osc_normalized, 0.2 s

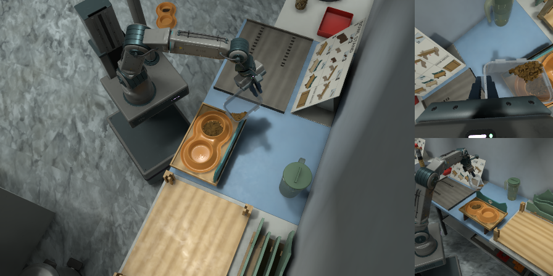R 527 335 287, 37 18 -91, 5 -98 -17, 12. Base. Camera 1022 -195 1502, -34 20 -92, 57 82 -4

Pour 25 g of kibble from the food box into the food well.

[0.078, 0.099, -0.033, -0.094, -0.116, 0.166, 1.00, 0.000, 0.000, 0.000]
